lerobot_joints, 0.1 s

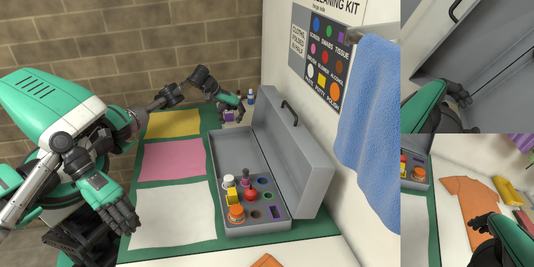R joints 122 40 -57 121 -103 112 -108, 488 -92 173, 0 0 -100, 100 0 0, 96, tips 15 -12 123, 21 106 124, 4 106 125, -13 107 122, -28 104 102. L joints 109 86 -52 113 65 -108 52, 492 467 146, -7 8 -99, -76 -65 0, 41, tips 15 -18 124, 24 -74 125, 7 -75 125, -10 -40 66, -22 -39 59. Torso joints 66. Base. Camera 967 -340 707, -52 66 -55, 82 56 -10
{"right_j1.pos": 121.8, "right_j2.pos": 40.1, "right_j3.pos": -57.5, "right_j4.pos": 120.8, "right_j5.pos": -102.7, "right_j6.pos": 111.8, "right_j7.pos": -108.0, "right_grip.pos": 100, "right_thumb_x.pos": 14.9, "right_thumb_y.pos": -12.0, "right_thumb_z.pos": 123.1, "right_index_x.pos": 21.1, "right_index_y.pos": 105.6, "right_index_z.pos": 124.2, "right_middle_x.pos": 3.9, "right_middle_y.pos": 106.3, "right_middle_z.pos": 125.3, "right_ring_x.pos": -12.5, "right_ring_y.pos": 106.7, "right_ring_z.pos": 121.6, "right_little_x.pos": -28.1, "right_little_y.pos": 104.4, "right_little_z.pos": 102.2, "left_j1.pos": 108.6, "left_j2.pos": 86.5, "left_j3.pos": -51.5, "left_j4.pos": 113.2, "left_j5.pos": 65.5, "left_j6.pos": -108.2, "left_j7.pos": 52.2, "left_grip.pos": 43, "left_thumb_x.pos": 15.1, "left_thumb_y.pos": -18.4, "left_thumb_z.pos": 124.4, "left_index_x.pos": 24.0, "left_index_y.pos": -74.3, "left_index_z.pos": 125.3, "left_middle_x.pos": 6.7, "left_middle_y.pos": -75.0, "left_middle_z.pos": 125.3, "left_ring_x.pos": -9.7, "left_ring_y.pos": -39.7, "left_ring_z.pos": 65.5, "left_little_x.pos": -21.6, "left_little_y.pos": -39.5, "left_little_z.pos": 59.4, "t1.pos": 66.2, "forward.pos": 0.0, "left.pos": 0.0, "turn_left.pos": 0.0}

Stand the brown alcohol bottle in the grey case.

{"right_j1.pos": 121.8, "right_j2.pos": 40.1, "right_j3.pos": -57.5, "right_j4.pos": 120.8, "right_j5.pos": -102.8, "right_j6.pos": 111.9, "right_j7.pos": -108.0, "right_grip.pos": 100, "right_thumb_x.pos": 14.9, "right_thumb_y.pos": -12.0, "right_thumb_z.pos": 123.1, "right_index_x.pos": 21.1, "right_index_y.pos": 105.6, "right_index_z.pos": 124.3, "right_middle_x.pos": 3.9, "right_middle_y.pos": 106.3, "right_middle_z.pos": 125.3, "right_ring_x.pos": -12.6, "right_ring_y.pos": 106.7, "right_ring_z.pos": 121.6, "right_little_x.pos": -28.2, "right_little_y.pos": 104.3, "right_little_z.pos": 102.2, "left_j1.pos": 107.7, "left_j2.pos": 91.5, "left_j3.pos": -51.0, "left_j4.pos": 112.8, "left_j5.pos": 64.0, "left_j6.pos": -109.9, "left_j7.pos": 52.6, "left_grip.pos": 43, "left_thumb_x.pos": 15.2, "left_thumb_y.pos": -18.5, "left_thumb_z.pos": 124.4, "left_index_x.pos": 24.0, "left_index_y.pos": -74.4, "left_index_z.pos": 125.3, "left_middle_x.pos": 6.7, "left_middle_y.pos": -75.0, "left_middle_z.pos": 125.3, "left_ring_x.pos": -9.7, "left_ring_y.pos": -39.7, "left_ring_z.pos": 65.6, "left_little_x.pos": -21.3, "left_little_y.pos": -39.5, "left_little_z.pos": 59.1, "t1.pos": 66.2, "forward.pos": 0.0, "left.pos": 0.0, "turn_left.pos": 0.0}
